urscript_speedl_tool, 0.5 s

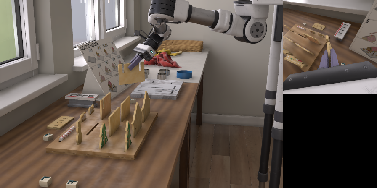R -52 326 1683, -67 66 -34, -45 0 89, 7. Base. Camera 511, 0 26 97, 100 0 0

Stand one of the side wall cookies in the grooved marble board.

speedl(in_tool([-0.136, 0.166, -0.114, -0.40, -0.01, 0.36]), a=5)
rq_move(237)
set_base([0.000, 0.000, 0.000])
